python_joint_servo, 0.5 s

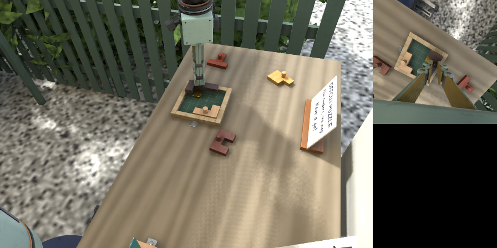R joints 31 45 102 0 33 37, 705 -398 71, 0 0 -100, 92 39 0, 15. Torso joints 147. Camera 32 -636 675, 59 27 -76, 33 -94 -7
arm.servo_j([0.533, 0.789, 1.785, 0.002, 0.568, 0.640])
arm.gripper.move(0.015)
torso.move(0.147)

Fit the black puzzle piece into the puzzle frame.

arm.servo_j([0.534, 0.798, 1.786, 0.002, 0.558, 0.640])
arm.gripper.move(0.000)
